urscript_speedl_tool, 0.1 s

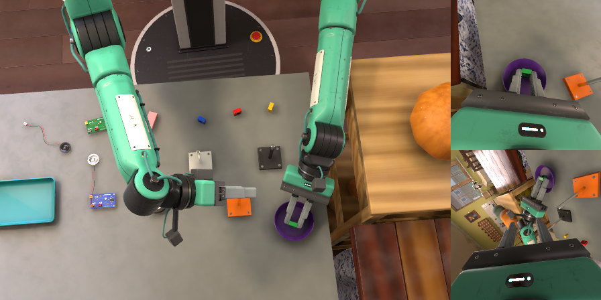R 27 1048 222, 87 48 10, -49 84 24, 44. L 150 1218 191, -26 63 -73, -94 0 34, 19. Camera 2095, -1 96 28, 100 1 0

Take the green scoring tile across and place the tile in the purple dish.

speedl(in_tool([0.000, 0.000, 0.000, 0.00, 0.00, 0.00]), a=5) # right
rq_move(152) # right
speedl(in_tool([-0.023, 0.001, 0.018, 0.00, 0.00, 0.00]), a=5) # left
rq_move(255) # left
